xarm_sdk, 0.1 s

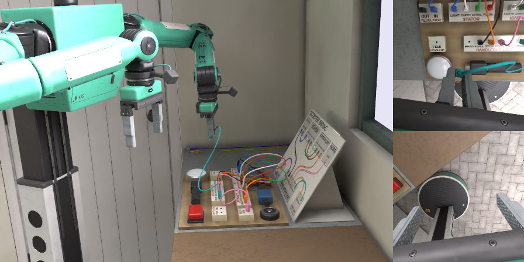R 455 -243 376, 0 0 -100, 1 -100 0, 110. L 361 337 211, 2 8 -100, 24 -97 -8, 11. Base. Camera 1026 -1109 671, -43 86 -27, 90 43 -5
right.set_servo_cartesian([455.4, -243.2, 375.9, 179.9, 0.2, 0.5])
right.set_gripper_position(850)
left.set_servo_cartesian([361.5, 336.9, 211.2, -175.7, -2.2, 13.5])
left.set_gripper_position(84)
base.move(0.0, 0.0, 0.0)

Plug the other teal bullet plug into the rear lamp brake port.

right.set_servo_cartesian([456.4, -243.3, 375.5, 180.0, 0.3, 0.5])
left.set_servo_cartesian([377.6, 282.0, 215.5, -178.8, -1.4, 22.3])
left.set_gripper_position(0)
